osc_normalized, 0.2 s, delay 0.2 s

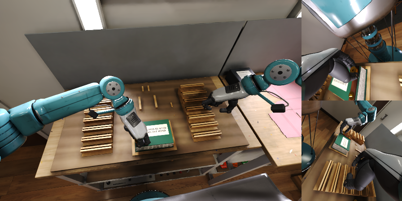R 369 -314 944, 0 0 -100, 41 91 0, 15, tips 17 26 106, 17 68 108, 6 44 75. L 341 -9 888, 0 0 -100, 81 59 0, 17, tips 16 -31 124, 24 -63 125, 6 -64 125. Base. Head -12 52. Camera 132 -15 1383, 60 -13 -79, -20 -98 0

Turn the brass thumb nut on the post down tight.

[0.000, 0.000, 0.000, 0.000, 0.000, 0.000, 0.67, 0.000, 0.000, 0.000, 0.000, 0.000, 0.000, 0.000, 0.000, 0.000, 0.001, -0.002, 0.000, 0.000, -0.009, -0.608, 0.95, 0.000, 0.000, 0.000, 0.000, 0.000, 0.000, 0.000, 0.000, 0.000, 0.000, 0.000, 0.000, 0.000, 0.000]
